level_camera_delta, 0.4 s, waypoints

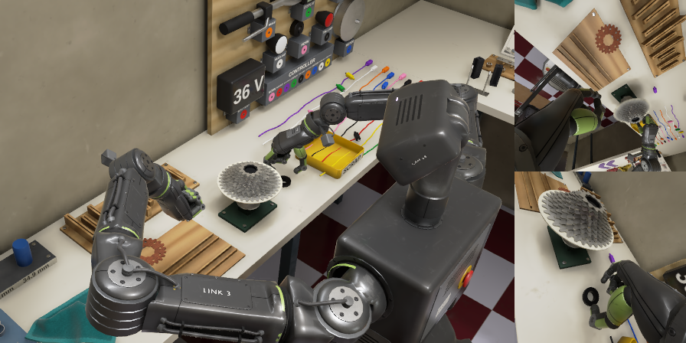R 128 1024 1261, 0 100 -1, -100 0 0, 29, tips 16 16 114, 16 78 115, 6 44 74, -10 40 65, -21 39 59. L -75 843 974, 65 21 73, 4 -97 23, 0, tips 32 -78 94, 29 -110 121, 5 -40 64, -10 -37 59, -22 -38 55. Base. Camera 1067, 3 63 77, 100 -5 0

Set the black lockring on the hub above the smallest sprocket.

R499545502500499499502t500499494i500501493m500500501r500501500l500499500 L500499500t500500500i500500500m500500501r500500500l500501500 B500500500
